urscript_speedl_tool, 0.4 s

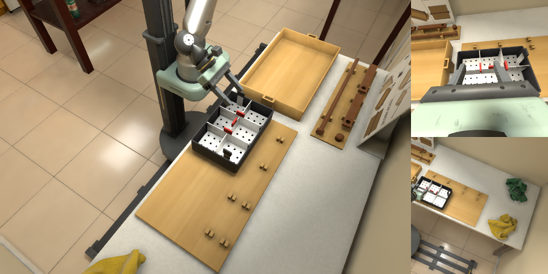R 90 691 636, 68 58 -45, -55 -1 -84, 65. Base. Camera 851, 0 83 56, 100 0 0

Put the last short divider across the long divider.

speedl(in_tool([0.029, 0.000, -0.078, -0.01, 0.00, 0.00]), a=5)
rq_move(94)
set_base([0.000, 0.000, 0.000])
